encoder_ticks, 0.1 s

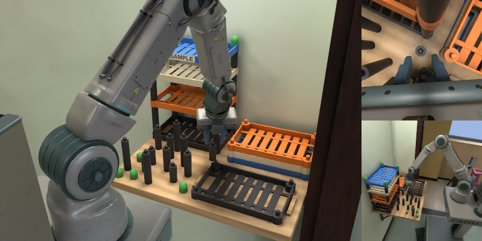R joints 28 42 14 113 16 13 -57, 555 -98 846, 31 14 -94, 41 -91 0, 35. Torso joints 523. Base. Camera -438 -396 1473, 81 33 -47, 37 -93 -3
2361,2520,2210,3331,2227,2201,1400,35,523,0,0,2048

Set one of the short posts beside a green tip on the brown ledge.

2357,2531,2208,3326,2227,2195,1401,35,523,0,0,2048
